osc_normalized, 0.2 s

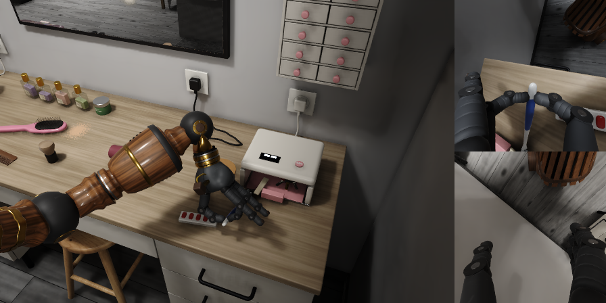R 348 -237 726, 0 0 -100, 0 100 0, 126, tips 0 -75 145, 23 74 147, 0 74 147, -23 74 147. L 580 381 843, 7 -59 -80, -74 51 -44, 6, tips 0 15 129, 23 -87 141, 0 -9 130, -23 -87 141. Camera 380 -65 1492, 30 69 -66, 91 -41 0

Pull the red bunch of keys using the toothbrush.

[0.000, 0.000, 0.000, 0.000, 0.000, 0.000, -1.00, 0.000, 0.000, 0.000, 0.000, 0.000, 0.000, 0.000, 0.000, 0.000, 0.000, 0.000, 0.000, -0.047, -0.053, 0.027, 0.029, -0.042, 0.030, 1.00, 0.000, 0.000, 0.000, 0.000, 0.000, 0.000, 0.000, 0.000, 0.000, 0.000, 0.000, 0.000]
